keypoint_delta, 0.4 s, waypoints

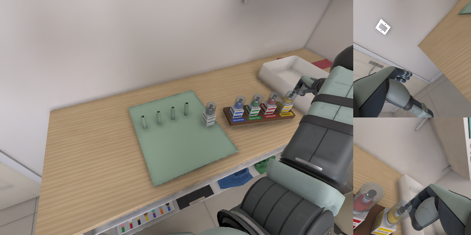R 507 457 552, -2 95 33, 22 -31 92, 0, tips 18 37 67, 15 37 104, 5 37 62, -8 33 56. L -494 395 84, 0 100 0, 54 0 -84, 81, tips 13 10 103, 18 -89 104, 3 -89 105, -11 -90 102. Base. Head -33 48. Camera 599, 0 75 66, 100 0 0

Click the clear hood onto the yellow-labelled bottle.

R500502499499500499499500499t500500500i501497499m500500500r500500500 L500500500500501499500501499 B500500500
